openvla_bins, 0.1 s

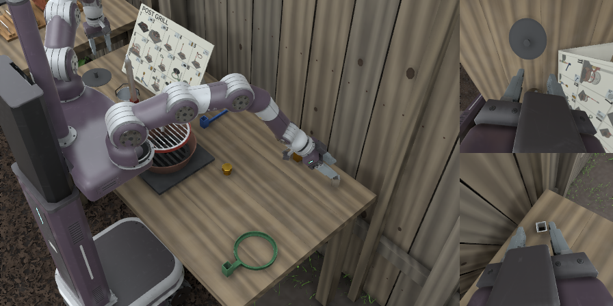R 343 50 1816, 73 52 45, -8 72 -69, 50. L -513 -416 2144, 0 70 72, 89 -32 31, 50. Base. Camera 1427, 0 -69 -73

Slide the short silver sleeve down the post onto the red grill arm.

130 134 131 129 130 131 136 128 128 128 128 128 128 135 128 128 128
